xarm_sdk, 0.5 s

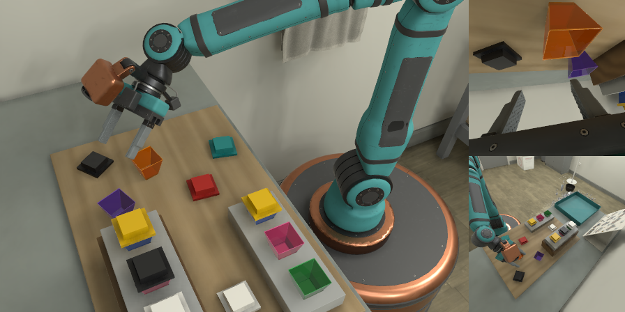R 698 -71 101, 68 40 -62, -50 87 1, 69. Camera 772 639 755, -30 -63 -71, -91 42 1
arm.set_servo_cartesian([698.4, -71.4, 100.7, 179.5, 51.9, -150.4])
arm.set_gripper_position(530)

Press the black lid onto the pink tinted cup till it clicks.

arm.set_servo_cartesian([748.0, -129.4, 61.7, 179.9, 53.2, -143.0])
